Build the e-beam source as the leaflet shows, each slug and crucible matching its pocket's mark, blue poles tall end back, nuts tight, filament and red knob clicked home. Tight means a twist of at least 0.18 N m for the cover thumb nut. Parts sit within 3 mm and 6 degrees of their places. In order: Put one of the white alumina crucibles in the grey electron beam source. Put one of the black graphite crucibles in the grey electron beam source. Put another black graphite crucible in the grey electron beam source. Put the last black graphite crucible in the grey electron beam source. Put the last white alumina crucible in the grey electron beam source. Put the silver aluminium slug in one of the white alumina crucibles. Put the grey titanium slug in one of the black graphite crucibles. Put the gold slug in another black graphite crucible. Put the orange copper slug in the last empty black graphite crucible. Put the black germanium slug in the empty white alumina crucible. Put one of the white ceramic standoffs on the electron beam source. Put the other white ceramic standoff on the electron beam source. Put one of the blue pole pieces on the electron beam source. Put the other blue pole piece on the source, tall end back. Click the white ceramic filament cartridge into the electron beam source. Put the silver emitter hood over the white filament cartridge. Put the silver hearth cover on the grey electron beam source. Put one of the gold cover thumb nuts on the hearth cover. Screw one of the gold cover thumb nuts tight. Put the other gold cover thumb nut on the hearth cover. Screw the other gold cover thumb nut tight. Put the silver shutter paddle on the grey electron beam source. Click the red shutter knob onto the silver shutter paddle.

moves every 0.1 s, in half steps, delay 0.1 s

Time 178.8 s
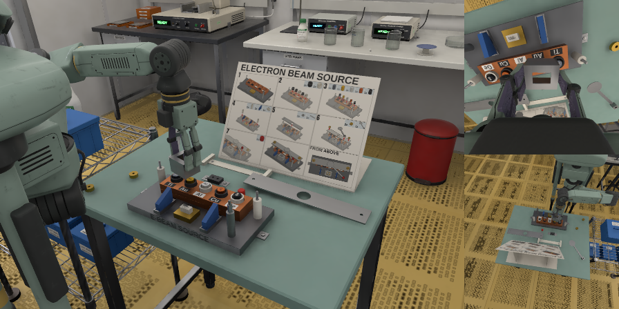C529 R468615454500600501428499570058e384566485

R505528420496478499500e556514518
R504542444496484499500e542516516
R503554470498490500500e536540523
R502552490498494500500e524548523
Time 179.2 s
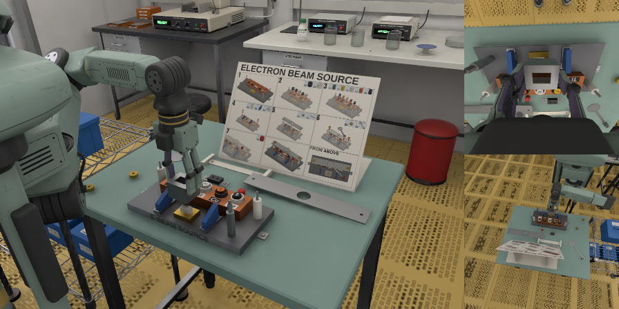C529 R469621436500600501418500557058e395568488

R500534498e510534514
hold
hold
hold
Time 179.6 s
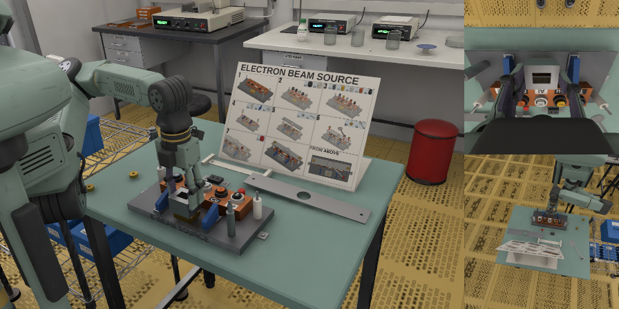C529 R469628435500600500416500555058e398575491

R502498500
hold
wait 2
R500500500
R500504500
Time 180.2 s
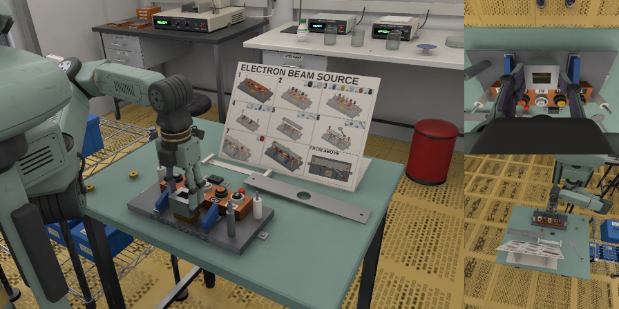C529 R469628435500600500416500555058e398575491

R500508500
R500508500
R500508500
R500508500
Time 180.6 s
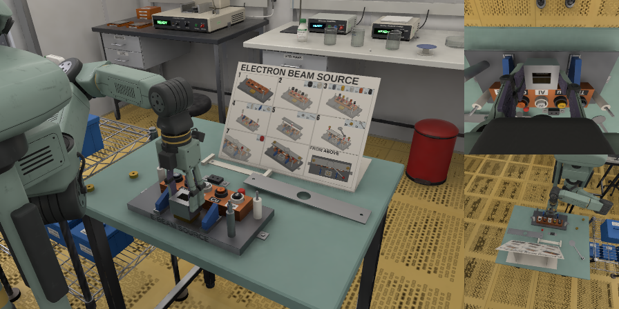C529 R469630435500600500416500555058e398575492

R500508500
R500508498
R500508498
R500510500
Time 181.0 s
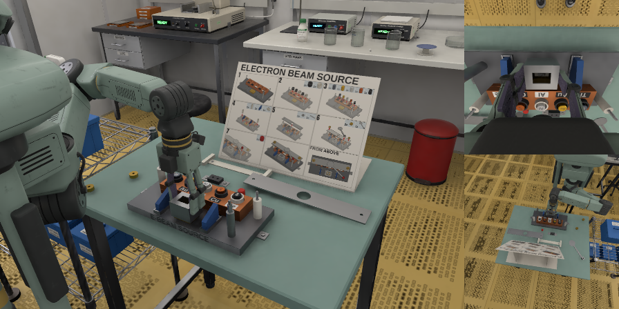C529 R469632435500600500416500555058e399576492

hold
R500502500
hold
hold
R500498500
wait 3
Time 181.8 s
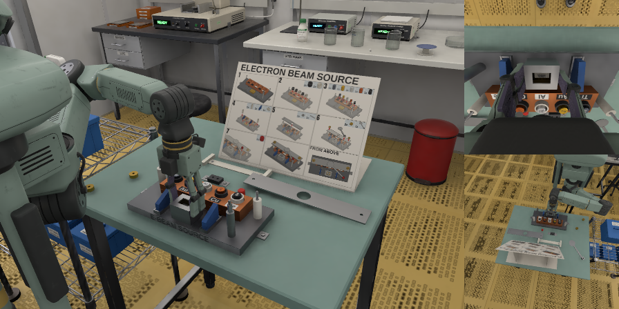C529 R469633435500600500416500555058e399576492

R500500500500500500510
R500500500500500500509
hold
hold
R500492500
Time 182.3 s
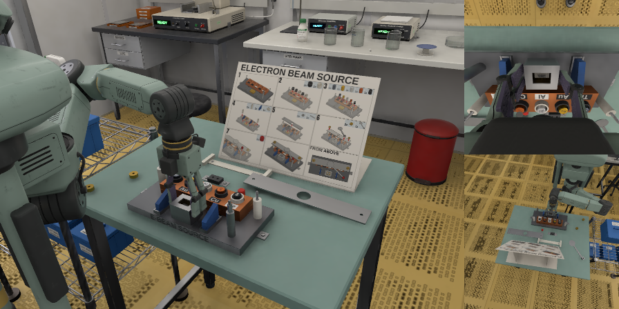C529 R469633435500600500416500555067e399576492

R502472500500502500500
R511458506502508500500
R529460520502518500500
R551472534500530502500
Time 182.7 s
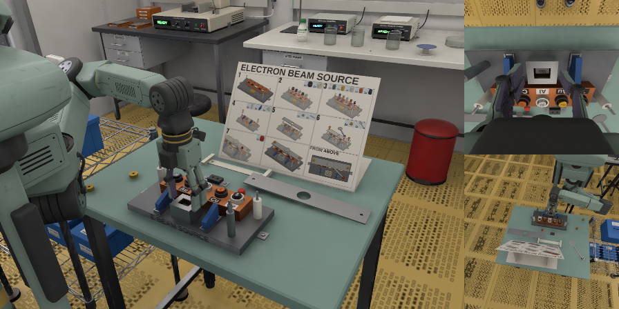C529 R470628436500600500418500557067e399574491

R575484548500542502500
R590494553502552500500
R596502552502560500500e580534509
R599506547502564502500e579522502
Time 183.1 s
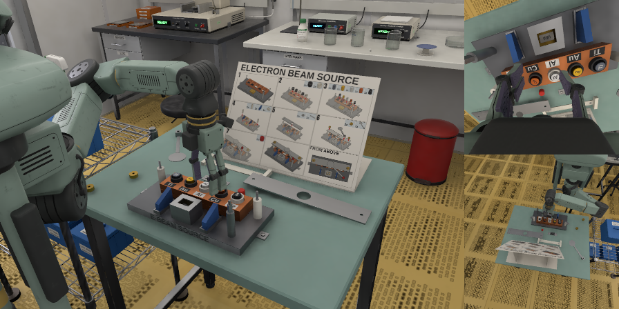C529 R487623446499600500442499582067e415579493

R605508540502568500500e577496490
R606506530502568500500e580494484
R610504520502570500500
R608508510500568500500
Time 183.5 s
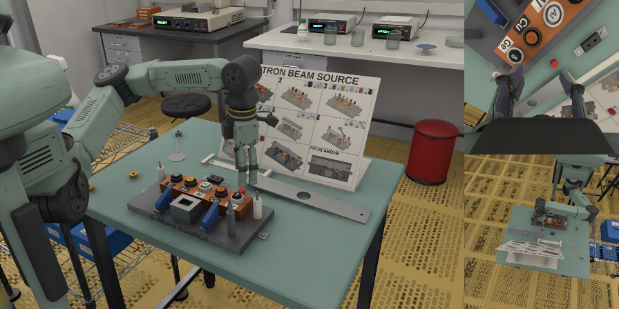C529 R510625454497600501489499599067e434580490

R607512503500564500500
R606520497500560500500e586498461
R601534494500554498500e581496458
R583542493500546498500
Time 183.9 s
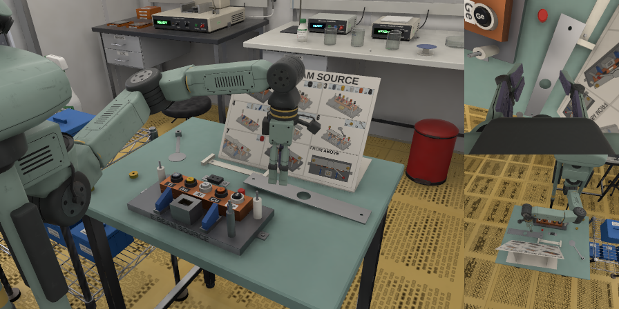C529 R530627455496600501530500595067e449582485

R552550495500534498500
R527544497500520498500
R510524500502508498500
hold
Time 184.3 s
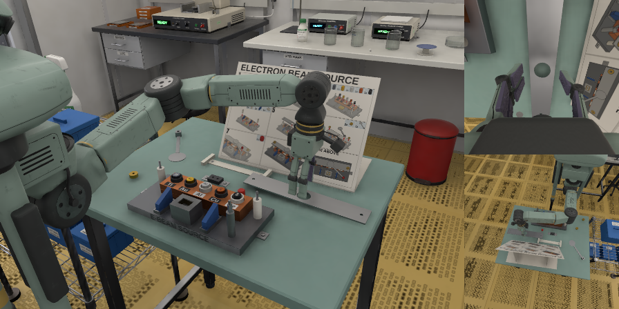C529 R542636454496600502553501585067e459586480

R500500500500502498500
hold
R500500500
hold
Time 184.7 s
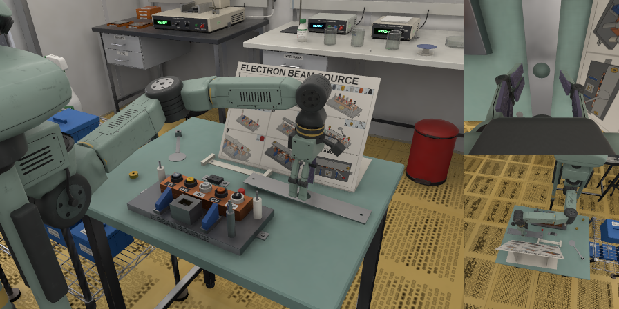C529 R542637454496600502555500584067e459586480

hold
R500514500
R498528500
R498532502
R500524502
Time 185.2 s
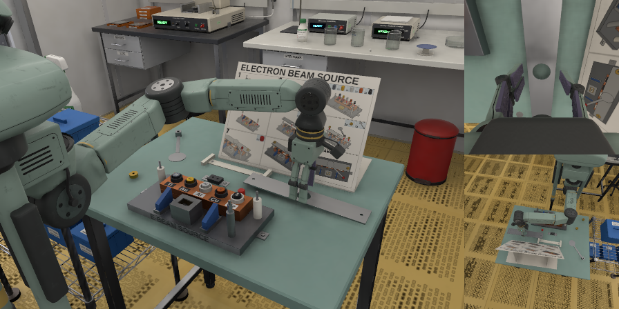C529 R542640454497600502555500584067e459587481

R500514500
hold
hold
R500498500500500500477
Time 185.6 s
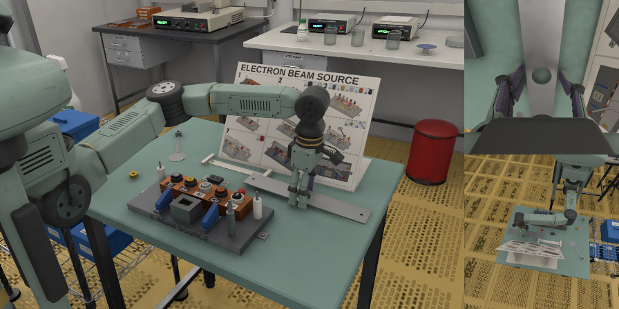C529 R542644454496600502555500584067e459589481

hold
R500500500
hold
hold
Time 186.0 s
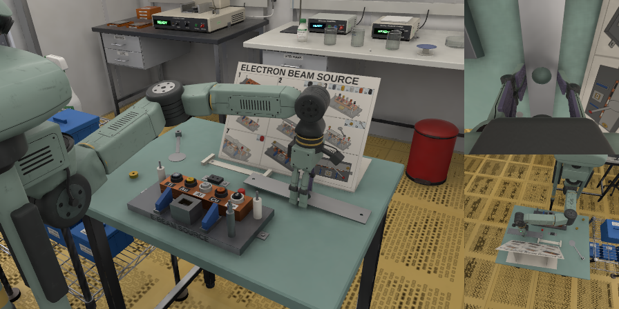C529 R542643454496600502555500584056e459589481

hold
R500496500
R498476500
R492448501
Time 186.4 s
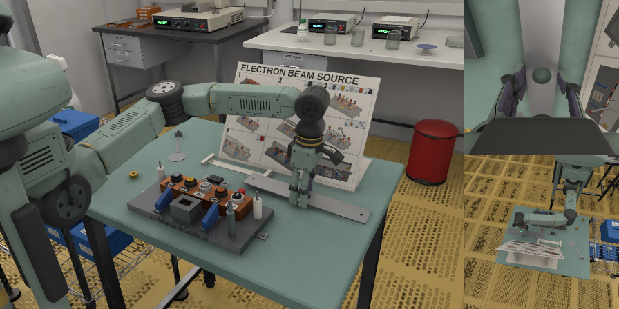C529 R542643454496600502555500584056e459589481

R476426500
R456420498500500498500
R436432496498500498500
R417444497
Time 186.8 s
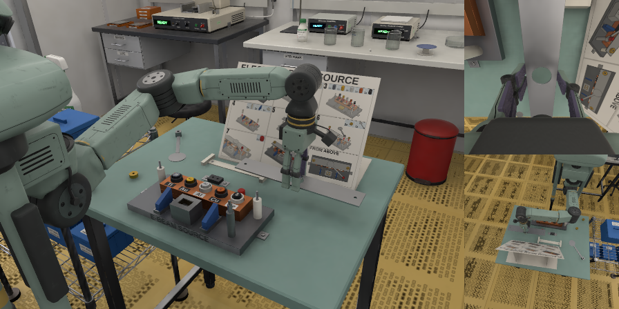C529 R535629454498600502555499584055e454582482

R409460498498500500500
R405468497
R401478496
R401484498498500500500
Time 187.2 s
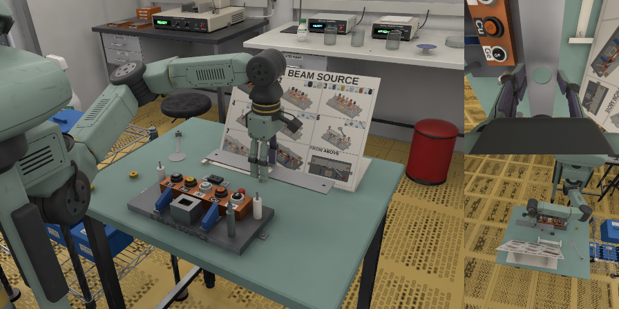C529 R513621453499600502555499584055e433577490

R399486498
R399486496e416510517
R403488496498500502500e415508511
R409494498e405482499
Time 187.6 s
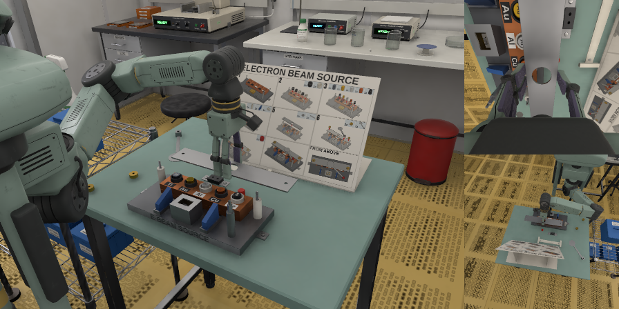C529 R491618452500600501555499584055e414578493

R427502497e420478493
R452508497500500500500e446494496
R478508500
hold
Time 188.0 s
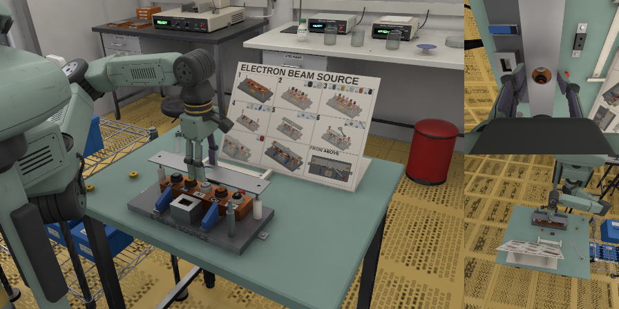C529 R480620452501600501555499584055e402576492

hold
R500496498
hold
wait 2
R500498500
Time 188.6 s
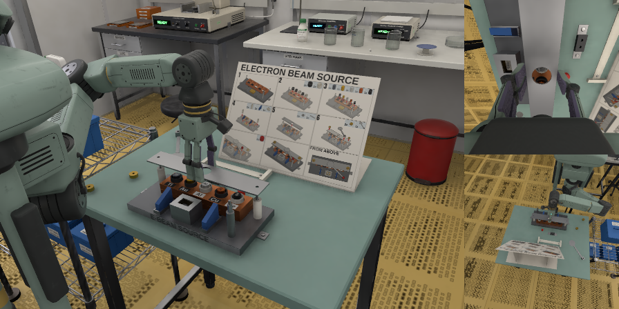C529 R480620452500600500555500584055e401576492

R500502500
R500504500
R500506500
R500508500
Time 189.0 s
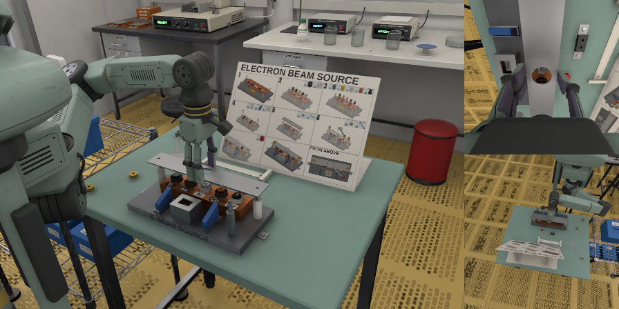C529 R480621452500600500555500584055e401577492

R500508500
R500506500
R500506500
R500508500
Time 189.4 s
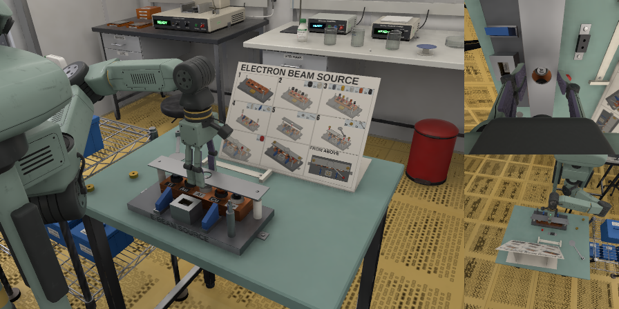C529 R480624452500600500555500584055e401578493

R500508500
R498508500
R498506500
R500508500
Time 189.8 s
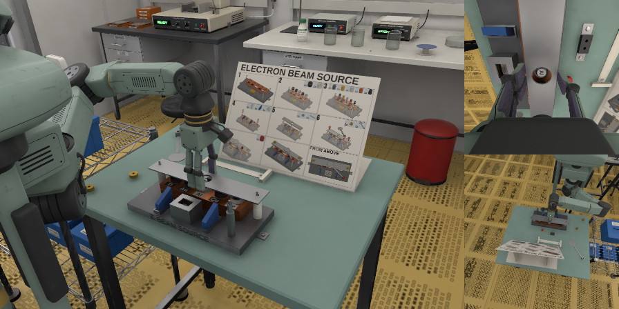C529 R480626452500600500555500584055e401579493

R500508500
R500506498
hold
hold
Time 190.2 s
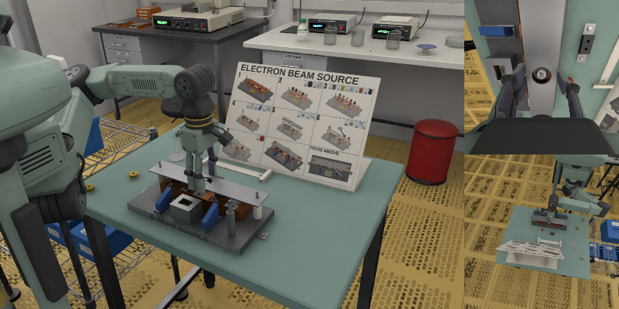C529 R480628452500600500555499584055e401580493

R500496500
hold
hold
hold
R500500500500500500510
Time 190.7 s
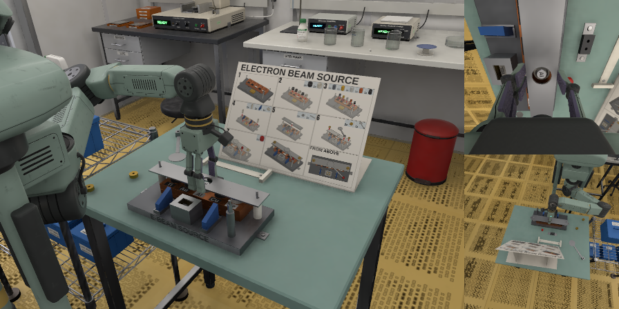C529 R480628452500600500555500584055e401580493

hold
hold
hold
R498490500
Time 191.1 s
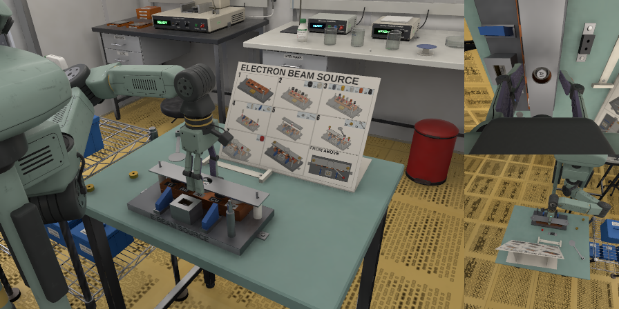C529 R480628452500600500555500584066e401580493

R496468501500496500500
R487448504500490500474
R470442509500484500500
R446450515500480500500
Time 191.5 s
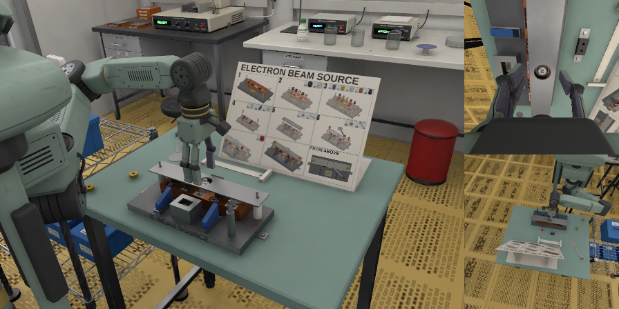C529 R478620452500600500550499586064e399577492

R423470522500476502500
R405486527500470502500
R399504528500466502500e379512461
R397516530500464500500e365502439
